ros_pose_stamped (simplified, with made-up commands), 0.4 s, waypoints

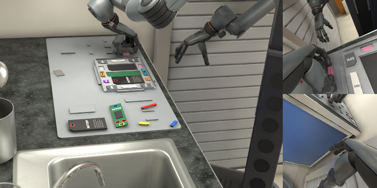R 231 -140 767, 0 0 -100, 98 17 0, 96, tips 17 -13 122, 29 106 123, 6 107 125, -18 107 121. L 449 45 829, 0 0 -100, 63 78 0, 12, tips 18 -25 108, 25 -64 109, 6 -44 73, -13 -40 64. Camera -101 1579 1546, 26 -84 -48, -94 -32 5
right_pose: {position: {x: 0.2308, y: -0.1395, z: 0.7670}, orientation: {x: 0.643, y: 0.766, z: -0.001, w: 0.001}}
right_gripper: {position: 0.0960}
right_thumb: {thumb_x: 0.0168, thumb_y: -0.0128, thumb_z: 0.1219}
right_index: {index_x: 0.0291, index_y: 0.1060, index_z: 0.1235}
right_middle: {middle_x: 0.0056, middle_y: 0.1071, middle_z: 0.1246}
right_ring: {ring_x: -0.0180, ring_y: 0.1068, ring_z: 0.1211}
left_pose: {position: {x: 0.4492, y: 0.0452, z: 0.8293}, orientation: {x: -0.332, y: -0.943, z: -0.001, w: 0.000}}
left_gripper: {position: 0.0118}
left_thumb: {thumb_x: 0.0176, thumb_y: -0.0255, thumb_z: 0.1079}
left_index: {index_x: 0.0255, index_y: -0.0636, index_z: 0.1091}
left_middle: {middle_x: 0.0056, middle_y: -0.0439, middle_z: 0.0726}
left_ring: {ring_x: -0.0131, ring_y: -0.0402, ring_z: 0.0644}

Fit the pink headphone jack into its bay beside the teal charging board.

right_pose: {position: {x: 0.2306, y: -0.1394, z: 0.7671}, orientation: {x: 0.643, y: 0.766, z: -0.001, w: 0.002}}
right_thumb: {thumb_x: 0.0168, thumb_y: -0.0127, thumb_z: 0.1219}
right_index: {index_x: 0.0291, index_y: 0.1059, index_z: 0.1235}
right_middle: {middle_x: 0.0056, middle_y: 0.1070, middle_z: 0.1246}
left_pose: {position: {x: 0.4311, y: 0.0613, z: 0.8515}, orientation: {x: -0.181, y: -0.983, z: 0.014, w: 0.003}}
left_gripper: {position: 0.0000}
left_thumb: {thumb_x: 0.0182, thumb_y: -0.0297, thumb_z: 0.1066}
left_index: {index_x: 0.0254, index_y: -0.0587, index_z: 0.1070}
left_middle: {middle_x: 0.0056, middle_y: -0.0439, middle_z: 0.0687}
left_ring: {ring_x: -0.0132, ring_y: -0.0402, ring_z: 0.0600}
